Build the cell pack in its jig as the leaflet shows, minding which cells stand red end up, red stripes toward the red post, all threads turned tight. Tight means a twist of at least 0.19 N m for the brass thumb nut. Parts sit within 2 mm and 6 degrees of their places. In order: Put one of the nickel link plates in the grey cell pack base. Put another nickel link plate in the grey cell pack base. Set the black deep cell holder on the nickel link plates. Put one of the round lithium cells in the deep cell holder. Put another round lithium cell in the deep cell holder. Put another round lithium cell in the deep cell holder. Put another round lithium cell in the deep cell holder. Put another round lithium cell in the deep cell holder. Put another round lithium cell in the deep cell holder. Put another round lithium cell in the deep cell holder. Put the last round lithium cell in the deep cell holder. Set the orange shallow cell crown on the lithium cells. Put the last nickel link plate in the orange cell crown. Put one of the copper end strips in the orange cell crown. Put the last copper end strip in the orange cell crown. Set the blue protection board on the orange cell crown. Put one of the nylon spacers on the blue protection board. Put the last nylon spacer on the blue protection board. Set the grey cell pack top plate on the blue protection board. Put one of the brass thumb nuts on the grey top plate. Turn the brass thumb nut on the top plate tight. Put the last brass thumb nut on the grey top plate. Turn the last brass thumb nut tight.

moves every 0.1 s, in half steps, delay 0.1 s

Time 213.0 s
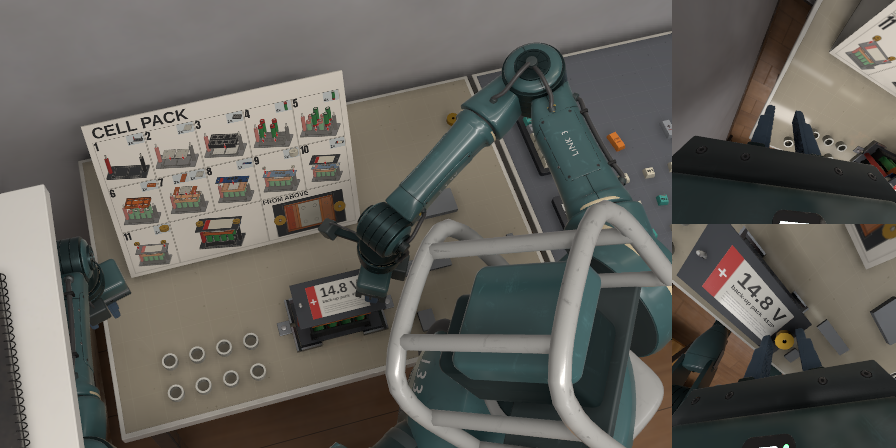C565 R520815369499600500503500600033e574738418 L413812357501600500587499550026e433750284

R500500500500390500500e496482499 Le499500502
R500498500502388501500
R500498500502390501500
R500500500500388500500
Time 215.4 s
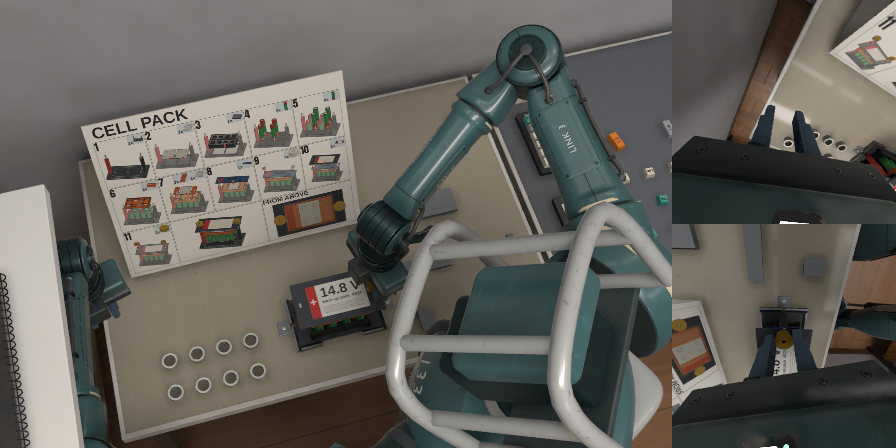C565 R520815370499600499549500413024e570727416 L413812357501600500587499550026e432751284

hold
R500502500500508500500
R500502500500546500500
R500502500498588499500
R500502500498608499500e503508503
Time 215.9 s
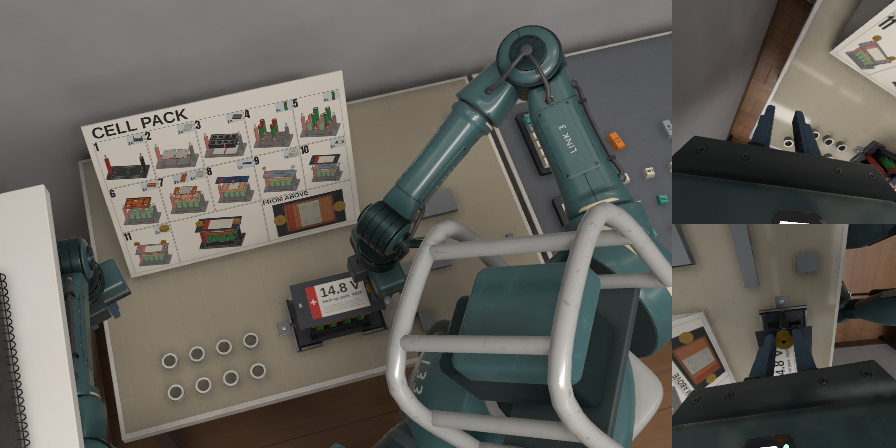C565 R520815370499600499518499402024e570728416 L413812357501600500587499550026e433751284

R500502500498610499500
R500502500499612502500
R500502500499612502500
R500502500497612500500e506510502
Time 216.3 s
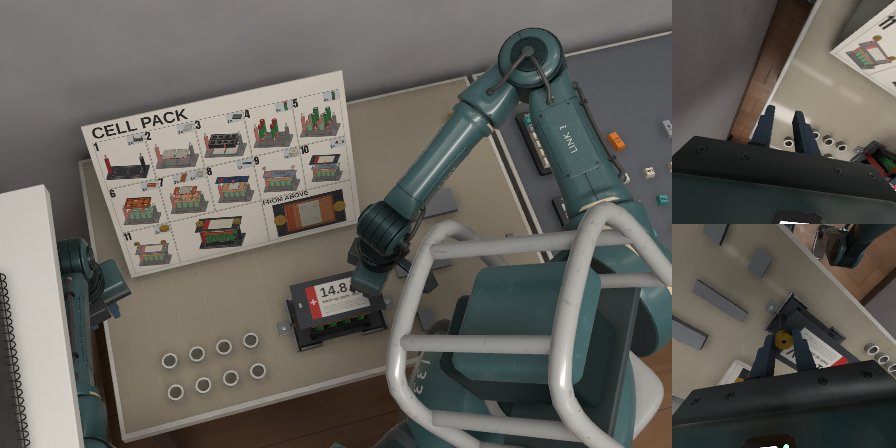C565 R520815370498600500440499420024e571730417 L413812357501600500587499550026e433750284

R501502498497610500500
R501502498498610499500
R500502500498612499500
R500502500497612500500e504512501
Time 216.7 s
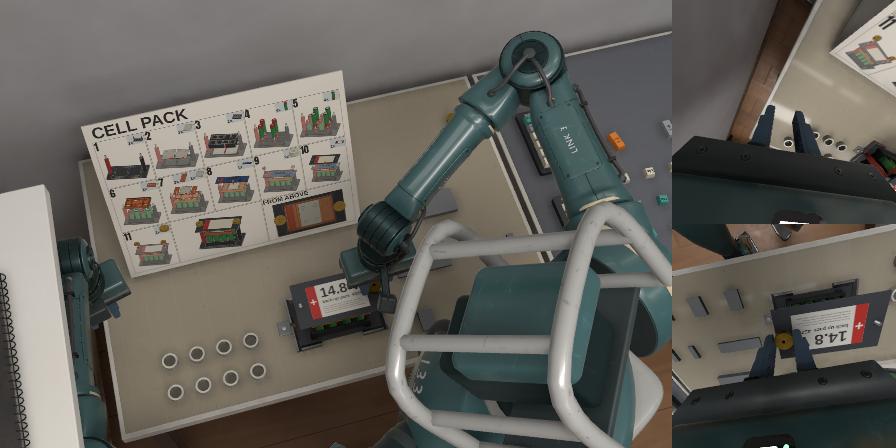C565 R520815370499600500401499489024e572733417 L413812357501600500587499550026e433750284

R500502500499610502500
R498502499500610500500
R498502499498610499500
R498502499497612500500e506512502
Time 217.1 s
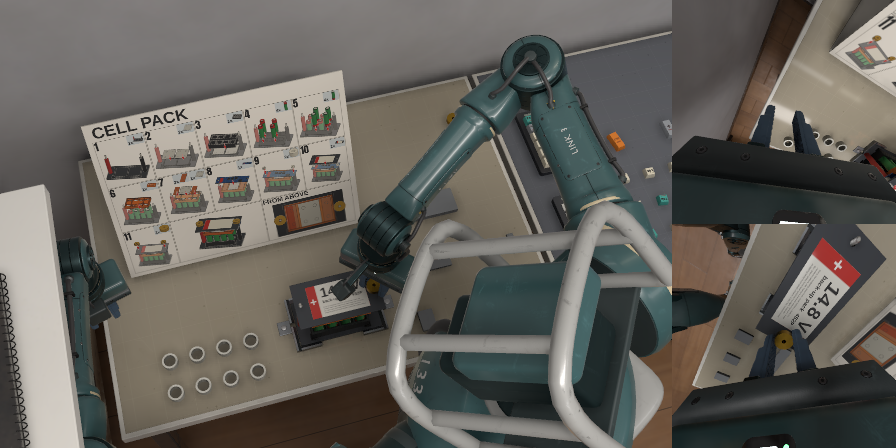C565 R520815370499600500424499565024e573736418 L413812357501600501587499550026e433750284

R500500500499612502500
R500500500500610500500
R500500500498610499500e504514501
R500500500498612499500
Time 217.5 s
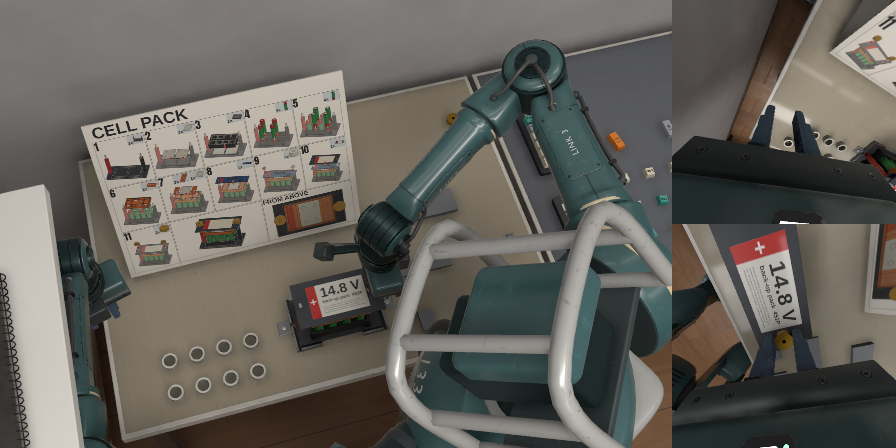C565 R520815370499600500497500600024e574738418 L413812357501600500587499550026e433750284

R500500500498612499500
R500500500500612500500e504512501
R500500500500612500500
R500500500500610500500
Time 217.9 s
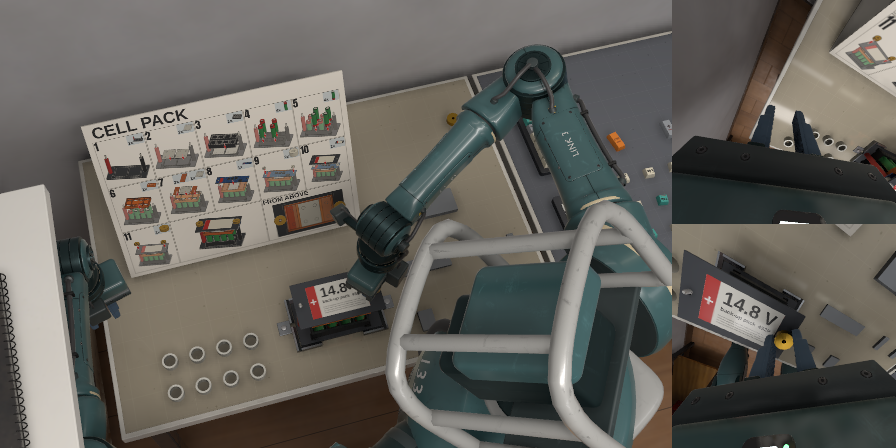C565 R520815370499600500571501570024e575741418 L413812357501600501587499550026e433750284

R500500500498610499500e503512500
R500500500498610499500
R500500500500610500500
R500500500500610500500
